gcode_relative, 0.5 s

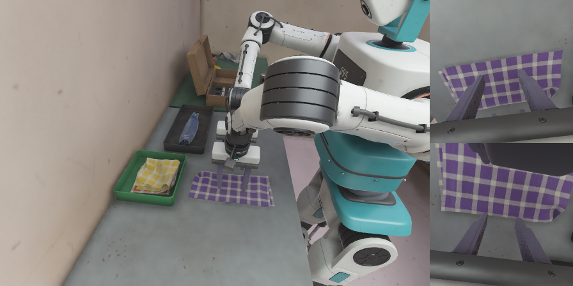R 394 -39 58, 0 0 -100, 100 1 0, 53. L 394 68 62, 0 -14 -99, 100 -1 0, 65. Base. Camera 408 623 624, 7 -81 -58, -99 -12 4

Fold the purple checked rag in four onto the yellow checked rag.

T1 G91 G1 X1.4 Y3.8 Z-29.0
T2 G91 G1 X1.8 Y-0.1 Z-3.9 A0.0 B0.0 C0.0 S66.9
